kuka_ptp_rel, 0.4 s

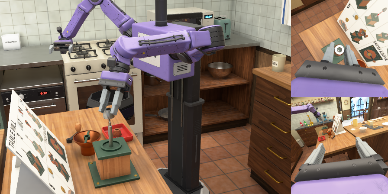R joints 152 27 -38 105 113 -118 74, 467 -368 242, 48 88 -7, 88 -48 1, 94. L joints 143 63 37 90 60 76 35, 614 500 233, 51 33 -80, 55 -84 0, 32. Torso joints 765. Base. Camera 1027 1376 650, -50 -79 -36, -84 54 -2

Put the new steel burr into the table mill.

R: PTP_REL {A1 -0.10, A2 0.03, A3 0.08, A4 -0.11, A5 0.01, A6 0.04, A7 0.04}
L: PTP_REL {A1 -2.05, A2 0.84, A3 -0.43, A4 1.21, A5 -1.29, A6 -2.41, A7 2.83}
L: GRIP(23.0)
